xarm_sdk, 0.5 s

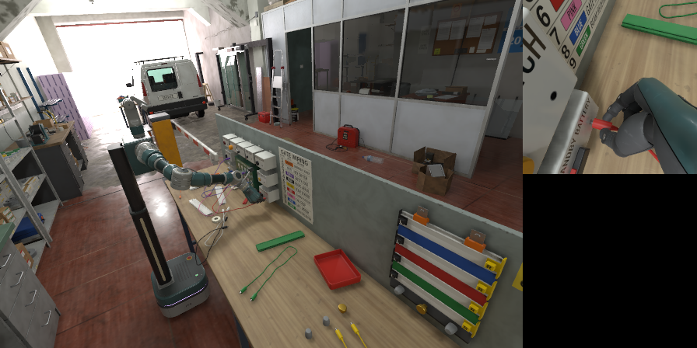R 586 -499 948, 60 25 -76, 1 -95 -30, 1, tips 13 36 123, 17 59 125, 6 45 62, -10 43 56, -22 42 51. Base. Camera 2 -1700 1763, 40 81 -44, 86 -49 -11
arm.set_servo_cartesian([585.9, -499.4, 948.0, -158.1, -35.3, -12.6])
arm.set_gripper_position(12)
arm.move_thumb(13.2, 35.7, 123.3)
arm.move_index(17.4, 58.9, 125.3)
arm.move_middle(6.2, 45.3, 62.2)
arm.move_ring(-10.4, 42.7, 55.9)
arm.move_little(-21.9, 41.6, 50.8)
base.move(0.0, 0.0, 0.0)

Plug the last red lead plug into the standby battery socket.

arm.set_servo_cartesian([592.3, -496.4, 948.3, -157.5, -36.0, -12.9])
arm.set_gripper_position(0)
arm.move_thumb(20.8, 54.7, 116.3)
arm.move_index(19.5, 39.4, 116.8)
arm.move_middle(6.2, 45.4, 62.1)
arm.move_ring(-10.7, 43.0, 55.7)
arm.move_little(-21.2, 40.8, 51.5)
